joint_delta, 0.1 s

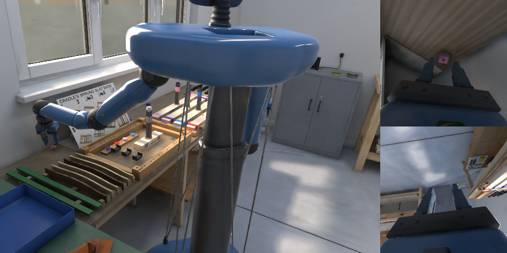R joints 40 1 140 0 -106 0, 386 -473 202, 44 -38 -81, 65 76 0, 44. L joints 52 41 53 15 -87 -63, 502 667 45, 29 -5 -96, 19 98 0, 44. Torso joints 629. Base. Camera -970 415 790, 86 -29 -41, -29 -96 7

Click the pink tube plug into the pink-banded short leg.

L499501493500506499500 B500500500
